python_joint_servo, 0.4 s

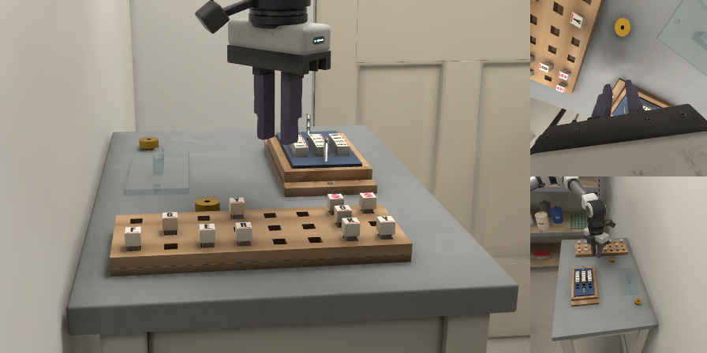R joints -27 103 93 114 79 82 73, 624 -231 943, 0 -1 -100, 35 -94 0, 24. Torso joints 650. Base. Camera 1052 552 1168, -44 -84 -30, -88 47 0
arm.servo_j([-0.463, 1.794, 1.620, 1.997, 1.384, 1.429, 1.272])
arm.gripper.move(0.024)
torso.move(0.650)
base.move(0.000, 0.000, 0.000)

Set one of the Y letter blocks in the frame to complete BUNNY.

arm.servo_j([-0.574, 1.743, 1.614, 1.880, 1.423, 1.477, 2.046])
